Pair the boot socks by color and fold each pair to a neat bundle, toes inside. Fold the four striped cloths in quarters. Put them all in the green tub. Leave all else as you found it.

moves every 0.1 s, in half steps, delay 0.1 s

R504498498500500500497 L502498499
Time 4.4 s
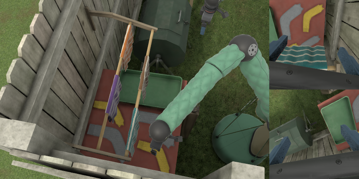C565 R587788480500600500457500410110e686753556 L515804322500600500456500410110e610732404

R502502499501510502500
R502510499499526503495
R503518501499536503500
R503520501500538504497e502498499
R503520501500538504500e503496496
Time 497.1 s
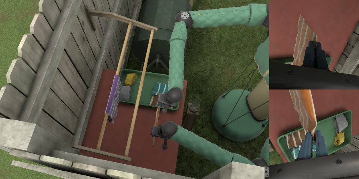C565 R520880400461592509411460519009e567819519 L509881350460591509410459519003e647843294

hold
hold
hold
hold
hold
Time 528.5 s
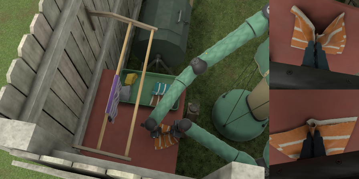C565 R517951370523597495513502599004e590869464 L539935369467594507481501402004e667888301

R493474508503500512500
R486462509503500516500 L502492504
R487454510503500516500 L502490504
R489448510504502518500 L502486504e488494503
R487440510504502518500 L501480502
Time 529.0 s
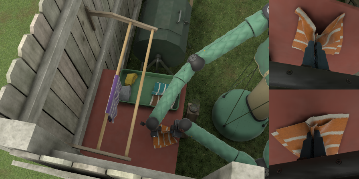C565 R514944371511599498512500599004e587868470 L539934369467594507481501402004e667888301

R487436510504502518500 L496472502
R486434513504502518500 L495468503
R489436514503502516500 L494464505
R488442517502502508500 L493464508
R489444519500504504500 L493460512502498499500
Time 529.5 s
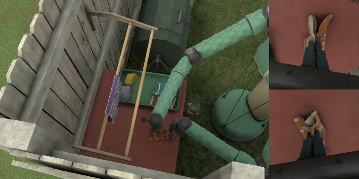C565 R510929373496600501515499599004e581863480 L538927369466594507481501402004e665886301

R489448523500504504500 L491458518
R488452526501504506500 L491454522
R487452528 L490450525
R492466521501502502500 L493462519
hold
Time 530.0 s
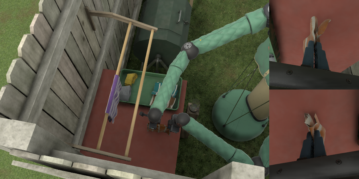C565 R506917379492600502517500598004e577857487 L534916373466594508482502402004e660883303

R502496504
hold
L503496501
hold
R502496504
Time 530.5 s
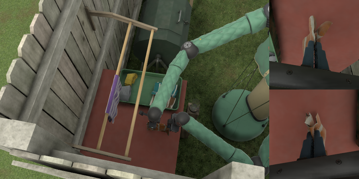C565 R506916379492600502518499598004e577856488 L534915374466594508482502402004e658882303

hold
hold
hold
hold
hold
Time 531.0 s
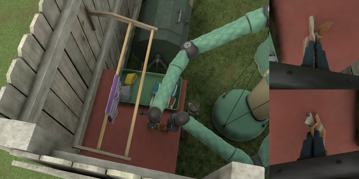C565 R506916379492600502518499598004e577856488 L534915374466594508482502402004e658882303

hold
hold
hold
hold
hold
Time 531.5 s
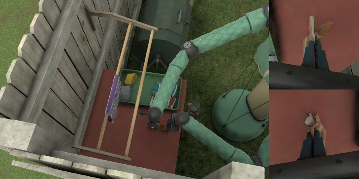C565 R506916379492600502518499598004e577856488 L534915374466594508482502402004e658882303

hold
hold
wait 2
R465500523500502504500 L466500522499500503500
R428502545501502506500 L431502541500502504500
R411504560501504506500 L414504556498502505500
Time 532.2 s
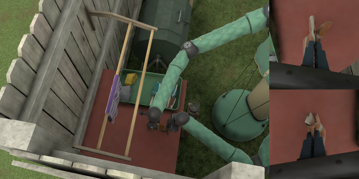C565 R504916380491600503518499598004e576856488 L532915375466594508482502402004e656883305

R420506560501504506500 L419506554499502507500e431500565
R433504556500504509500 L432506552499504507500
R443504553500502509500 L442504550499504507500
R450506552499502507500 L450506552498502505500
R452508553497500508500 L452510553496498506500
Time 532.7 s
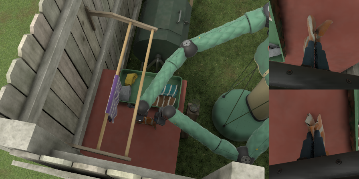C565 R483919393486599503521500598004e575853489 L511918387461592508479500402004e641883319

R458512555494500507500 L455514554496498506500
R460518556494500507500 L460518556494498505500
R472520553494500507500e505522497 L472518553494498505500
R484520552494500507500 L483520552494498505500
R496524548487498506500 L495526551489498505500
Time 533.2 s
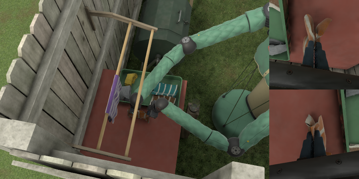C565 R472923407480598499521505598004e574855497 L499922401457590504481495402004e631885332

R502526547481498507500 L503530549482496504500e472502553
R508530549477498507500 L510530549478496504500
R509526547476498505500 L511526546478496504500
R510520544476496505500 L510518544479494503500
R512510539478496504500 L510510540479494503500
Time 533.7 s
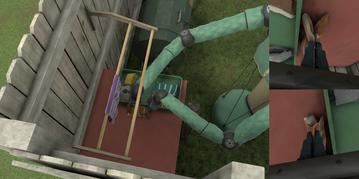C565 R472931419475596484519521596004e576865518 L499930413454588490484480403004e626886342

R511504537478498504500 L511504537479496503500
R511504537479498503500 L512504534480496505500
R512506539482498504500 L513506538484496503500
R511508537484498503500 L513510538486496502500
R512516541486498502500 L512514541486496502500
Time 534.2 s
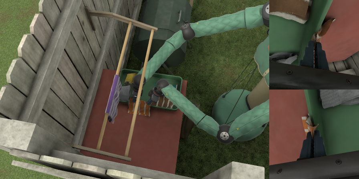C565 R473934429473590465515539591004e580873537 L501933423452584473488464408004e621886352

R513520542488498503500 L512518539487496501500
R514524544490500502500 L513522542489496501500e481502558
R513520542492500502500 L513520542491498500500
R512518545492500502500 L514518544493498499500
R513516542494498501500 L514516540494498501500
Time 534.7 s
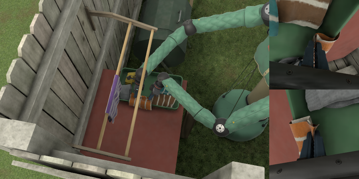C565 R476939441472585456514549586004e586879550 L503938435452580463491454412004e617887363

R514514540494498501500 L514512540
R513510536 L513510536496498500500
R511508532498500501500 L511506532
R509508529498500501500 L511504532496498502500
R508506527496500502500 L511502528496500502500
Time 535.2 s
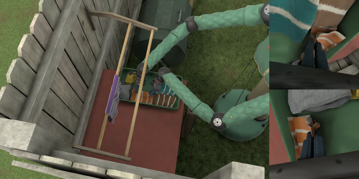C565 R478943451472583452513553584004e591882560 L506942445453578459493450414004e616889373

R507500523496500502500 L508500523
R507498514 L506498513
hold
hold
hold
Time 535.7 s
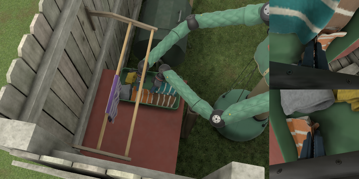C565 R479945456471582450512555583004e593883564 L507943450452577458493449414004e615890377

hold
hold
R504496498 L504496498
hold
L505496496
hold
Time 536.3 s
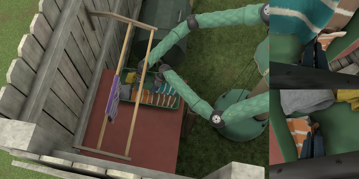C565 R480945456471582450513555583004e593883564 L507943450452577458493449414004e615890377

hold
hold
R502498508 L503498507497498499500
R502498514498500501500 L503498516
R501498517 L504496518496500502500e489492534
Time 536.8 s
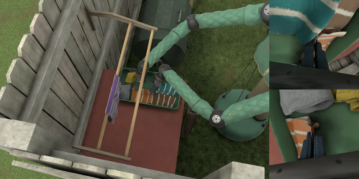C565 R479945457471582450512555583004e593883564 L507943451453577457493448415004e615890377

R503496512497500499510 L502496510496500502510
R502494504498500501508 L502496504498500501507
R502494499
R503494496500500500497 L504496498
L504494498500500500496
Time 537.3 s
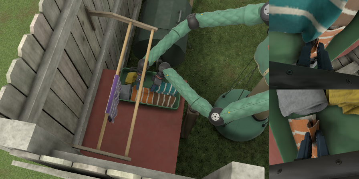C565 R479945459471581449512556582011e594884566 L507943453452576456493447416014e614889380

hold
hold
hold
R504496498500500500512 L502496499500500500512
R504494498
R503494501 L503494501
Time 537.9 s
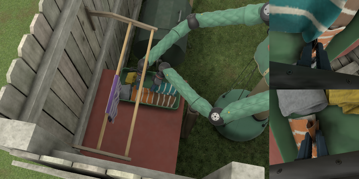C565 R479945459472581449513556582011e594884566 L507943453452576456493446416010e614889380

R504492509 L506492508
R508490516 L508490516
R509486524 L509488524
R510480526503500501506 L510480526503500501506
R513456527513502499500 L512458525513502499500
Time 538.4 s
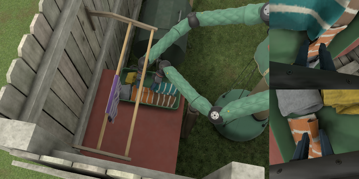C565 R480943463471581449513556582028e595883569 L508941458452576456493447416028e614889382

R517434518524502495503 L515440517525506497503
R517426508532502494500 L520436506531506494500e503496468
R522438494533502491503 L524444495529506491503
R524444484532502489500 L524448486528506489500
R525454482531502490504 L529458482528506489504
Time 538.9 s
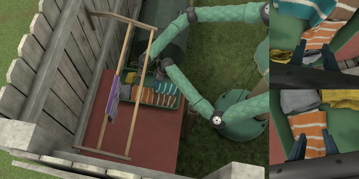C565 R484929466475592469516536592035e591872572 L512928460455586475487466407034e615889375

R527462472531502490500 L532464469528504489500
R528470465529504491500 L534472464526504490500
R520482473519502493500 L523482474516504492500
L512492488507502497500
hold
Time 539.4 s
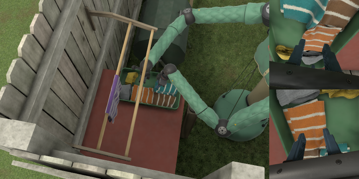C565 R490922460481598490520514597039e583864563 L518921454461592495481487403038e621893363

hold
R525494493504496503500 L517492470500504500500
R550490483507492506500 L530488437500510500500
R563486479509488505500 L538484416500512500500e527496425
R561482480509488505503 L535478419500512500503e524490429
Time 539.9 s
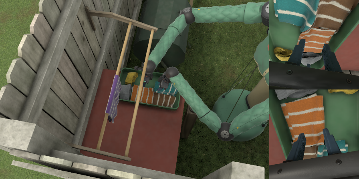C565 R495921459479597492516511598039e584864564 L522921446461592497478487403038e625894356

R556480483509488505500 L530474424499512498500
R550478485508490503500 L525474426499512498504
R547476487508490503500 L520472429499512498500
R547474482509488505500 L516468426499514498500
R547468478511482504500 L510462422496520502500
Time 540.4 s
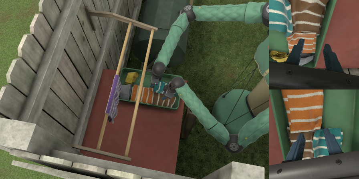C565 R509917455475597497506504600042e584862567 L529914427462592501467487407042e633891337

R548458475515474504500 L506456418493526503500
R546450472515472504503 L505448416492530506500
R543444469515472504500 L503442417490532507503e519450436
R540436468515472504500 L501436418490532507500e518446439
R538428464516472506500 L497430419491530504500
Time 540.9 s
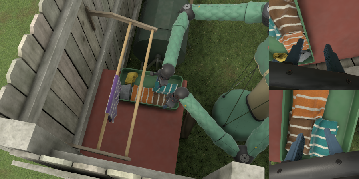C565 R520905449471596503483492598045e582856566 L530902406458591504445479419045e640882319

R534426464516472506500 L497428422491530504500
R529422462513470505500 L496424425490532507500
R522422463513470505500 L494426432490532507500
R517426466515472504500 L493426437490530507500
R512428465518470505500 L488428446488530508500
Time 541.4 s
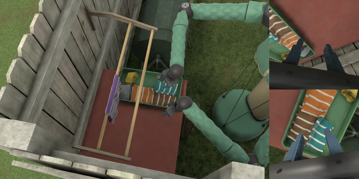C565 R527886439464593507459478589045e576845559 L529884387456589509427470439045e647868304

R507424463520468506503 L486428447485532509500
R502424462520468506500 L485428454483530510500
R500422458520466506500 L482426453483530510500
R500422458520466506500 L480424458483530510500
R499420456520466506500 L479424459484530512503
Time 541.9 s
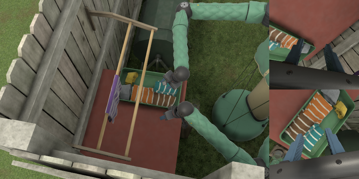C565 R528867428457589512438460567048e571831548 L525866373451587510416457467045e649856296

R498418454520466506500 L479422464484530512500
R498420454520466506500 L478422466484532512500
R497418455520466506500 L477422471481532511500
R494418459519466507500 L476422473481530511500e485458501
R494418463519466507500 L479422479484530512500
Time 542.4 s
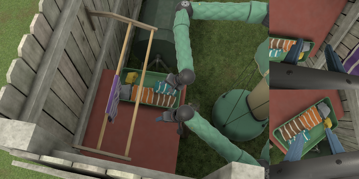C565 R528847416448584514424447537048e568814535 L519847363446583511416445499048e649845293

R492418468519468507500 L478420482485528511500
R489414472513480505500 L478416486490518511500
R485412478505492506500 L477412489497506508500
R477408480502498508500 L474408492502500508500
R471408485502500508500 L471406496502500508500
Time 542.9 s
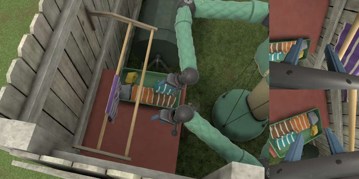C565 R524826407441579513422439516048e569799526 L512826358441579513422439516048e646835293

R465410488501502506500 L470412497501500506500
R461414492501500506500 L466414498502500508500
R460434499502500508500 L464430504502500508500
R456448505502500508500 L462448509501500506500
R453466509499500503500 L458464513498500501500
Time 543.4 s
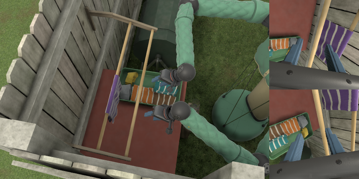C565 R514806404436575515426434516048e571787520 L503806356436575514426434516048e638826299

R451478514498500496500 L452478516498500496500e449476551
R442484518497500493500e498510481 L442482518499500494500e442470560
R435486522497500493500e497510475 L436486519498498492500
R429488522498500492500 L428488521497498493500
R420488522498500492500 L419488525497500493497
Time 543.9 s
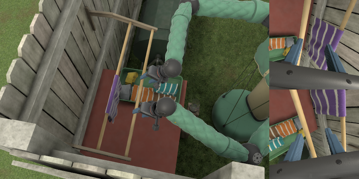C565 R500802407439578514424438517048e571785518 L490802359439578514424437516048e627818309

R412490524497500493500 L413488526497500493497
R406492526497500493500 L406490526497500493500
R409494527497498495500 L406492526497500495500
R413496527497498495500 L413494526497498495500
R436496519498500496500 L437496521498498496500
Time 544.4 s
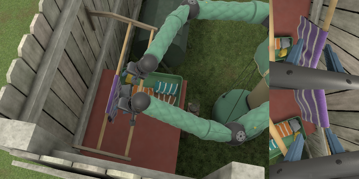C565 R476800412445583512419444518048e572785512 L466800364445583513419444518045e610807333

R470494512 L473494513
R499494503
hold
hold
L504496503500500500500
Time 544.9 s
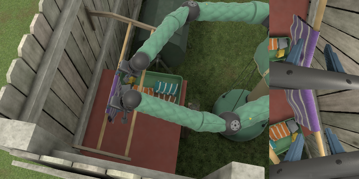C565 R468800414447584512418445518048e572785508 L457800366446584512418445517045e605802345

hold
R498502505
hold
hold
hold
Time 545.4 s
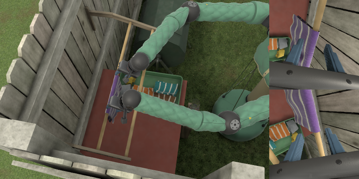C565 R467801414447584512418445518048e572785507 L457800366447584512418446517045e605801346

R484522512500500500497 L485524509
R463546520 L464550517500500500497
R459552521 L463554520
R471538514 L476536514
R488520508 L490520507
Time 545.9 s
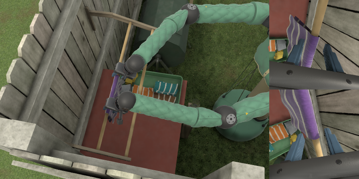C565 R460809417447584512418446518045e571789506 L450809368447584512418446517042e602802353

R497510504 L501512506
R502506504 L506504504
R503504501500500500497 L506500504
L505498506
hold
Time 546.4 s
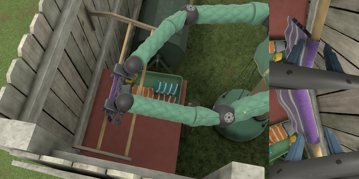C565 R458813417447584512418445518044e571791506 L448813368447584511418446517042e601803356

hold
hold
hold
hold
hold
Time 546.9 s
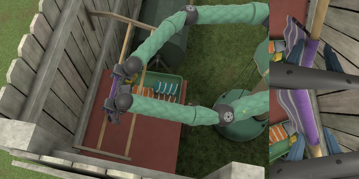C565 R458813417447584512418446518042e571791506 L447813369447584511418446517042e600803357

hold
hold
hold
L508496503
R504498503500500500497 L508496503500500500497
R504496503500500500496 L508496503500500500496
